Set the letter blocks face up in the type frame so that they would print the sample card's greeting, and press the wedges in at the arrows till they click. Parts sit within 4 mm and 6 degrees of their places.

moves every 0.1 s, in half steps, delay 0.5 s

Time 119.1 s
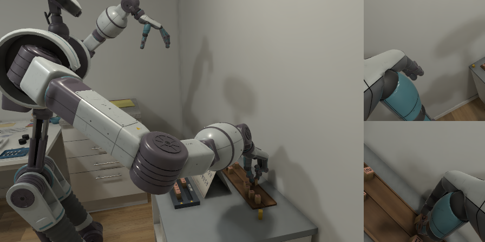C517 R572636501503600502587496548003t522540653i524573654m509554588e483565393 L462506639499600500402499479119t521514652i530370654m506370654e347513672

R435430495500428502500m500500496e491448459
R427466495501418502500e490458465
R428488493501418502500m500501498
R425498495501416504500
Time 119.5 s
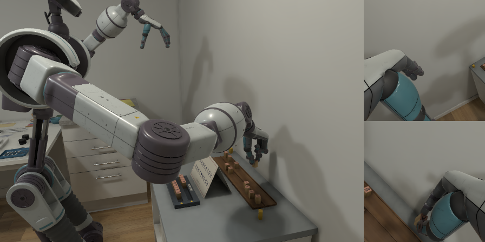C517 R570610501504600502583495556003t522541653i524573655m509554584e484552386 L461506639499600500402499479119t521514652i530370654m506370654e347513672

R421500496501412504500
R417500495501408504500
R411500496501402504500e516512526
R406500497501396504500e524508538
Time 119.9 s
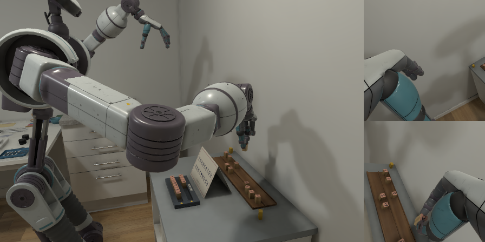C517 R556598500503600503545496589003t522540653i524573655m509555579e482544379 L461506639499600499402499479119t521514652i530370654m506370654e347513672

R406500497499394504500e528508546
R404504496499396504500e531510552
R404520496497396503500e532510555
R407540495497398503500e532506557
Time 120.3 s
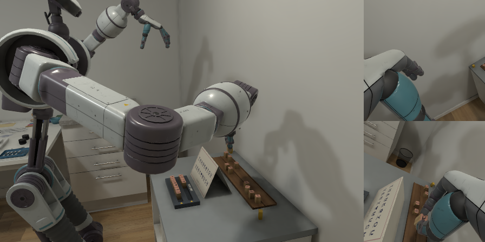C517 R539598499501600504483497599004t522540653i524573655m509555579e483547381 L461506639499600500402499479119t521514652i530370654m506370654e347513672

R415572497497404503500e528518558
R425598497497416503500e518536556
R441614497497436503500e507548549
R457608498498456501500e501546539
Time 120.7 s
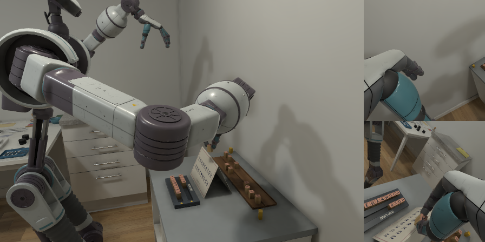C517 R519598498499600504421497561004t522540653i524573655m509555579e488548389 L461506639499600500402499478119t521514652i530370654m506370654e347513672

R474586498498474501500e498536526
R486558499498488500500
R498526500
R498510500500498500500
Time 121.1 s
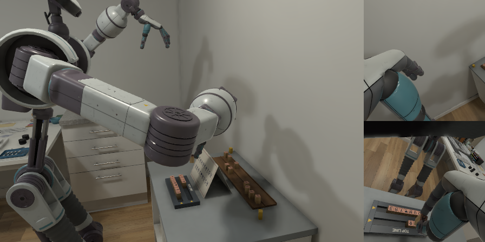C517 R502614497497600502400497501004t522540653i524573655m509555579e491555399 L461506639499600500402499478119t521514652i530370654m506370654e347513672

hold
hold
R500504500
R501508502
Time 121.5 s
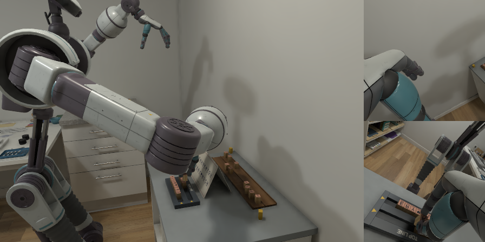C517 R497630497496600500401496485004t522540653i524573655m509555579e491560403 L462506639499600500402499479119t521514652i530370654m506370654e347513672

R501516502
R500520500
R500524502
R499524504
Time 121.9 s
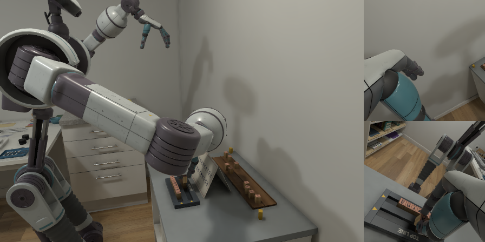C517 R497631497496600500401496484004t522540653i524573655m509555579e491560403 L461506639499600500402499479119t521514652i530370654m506370654e347513672

R499524504
R500522502t501509498i501491498
R500518502t500503499i500497499
R502512500t500499500i500501500
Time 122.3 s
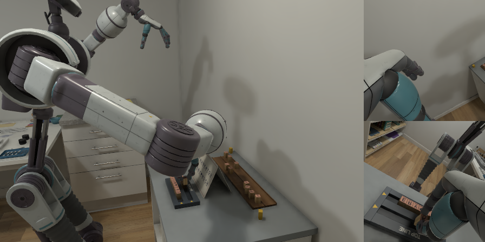C517 R497634497496600500401496484004t522540653i524573655m509555579e490562404 L461506639499600500402499479119t521514652i530370654m506370654e347513672

hold
R502500500t500499500i500501500
Rt500499500
Rt500497500i499503500
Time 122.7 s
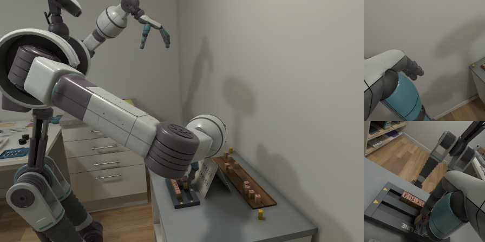C517 R497639498496600500401496484004t522540653i524573655m509555579e490564405 L461506639499600500402499479119t521514652i530370654m506370654e347513672

hold
hold
Ri499503499m500499506
R500496500t500501500i500502499m500499505
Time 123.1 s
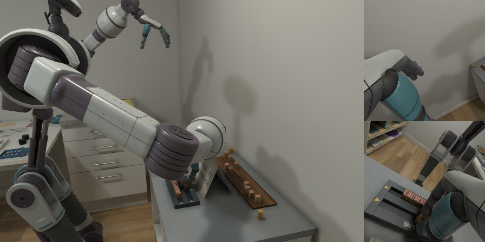C517 R498640498496600500401496484007t521538653i524575655m509555579e490565405 L461506639499600500402499479119t521514652i530370654m506370654e347513672

R500472500i500502500m500499510
R502442500e510472492
R504404501500504500500m500501505e513454487
R506376499500508500500t500499500m500500503e513446480
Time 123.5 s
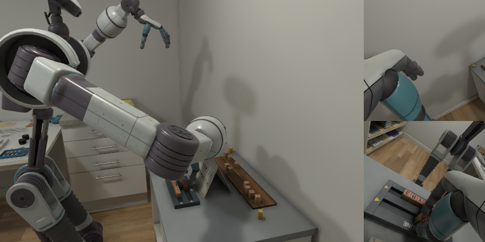C517 R498640498496600500401496484011t521536653i523578655m509555579e490565405 L461506639499600500402499479119t521514652i530370654m506370654e347513672

R515364495500522500500m500500503e509444471
R525372491498538501500e501448461
R538404486500558502500e488458448
R551438483500574500500e474470436
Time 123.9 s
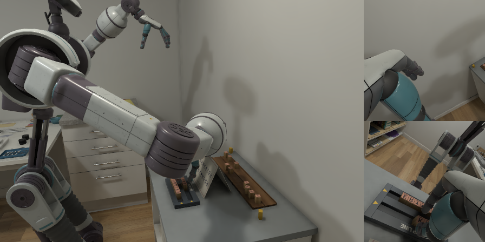C517 R498632498496600501401496484010t521537653i523581655m509554589e491559404 L462506639499600500402499479119t521514652i530370654m506370654e347513672

R561474477500592502500e460484423
R569492477502602500500e450488416
R571502476502608500500e442490413
R574500474502610499500e439486416
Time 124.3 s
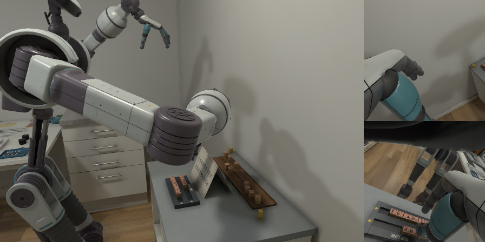C517 R502605497497600501400497504011t521536653i523580655m509554592e492548396 L461506639499600499402499479119t521514652i530370654m506370654e347513672

R572502474500610498500e440482422
R571500476501608496500e444478432
R567502479503600497500e452478444
R560502481503592497500
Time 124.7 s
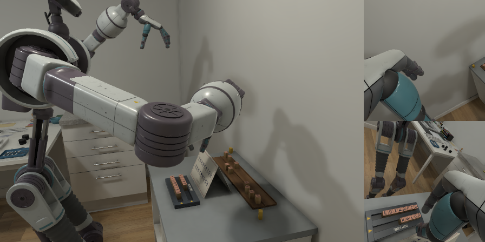C517 R514599493497600502424497565011t521536653i523580655m509554592e483545380 L462506639499600499402499479119t521514652i530370654m506370654e347513672

R557500483503586497500
R553502484501582496500e478504480
R551502483501578496500e483534494
R553508484501580496500e489550504
